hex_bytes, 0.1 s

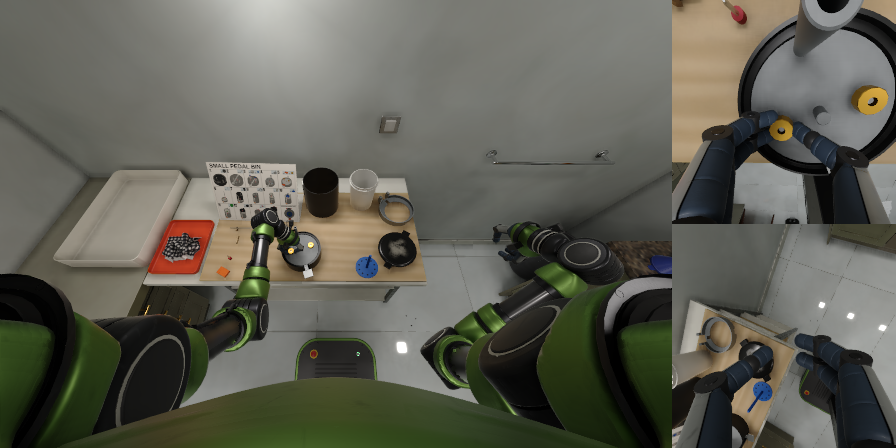R 497 606 301, 15 94 31, 45 22 -87, 24, tips 0 -21 145, 12 20 146, -12 20 146. L -196 899 422, -5 100 0, 99 5 -14, 15, tips 0 16 144, 12 -15 146, -12 -17 146. Base. Head 0 58. Camera 1821, 0 85 53, 100 0 0

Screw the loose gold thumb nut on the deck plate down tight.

800800800800800800CDF80080080080080080080080080080A7FD7FF800805844FEF800800800800800800800800800800800800800800
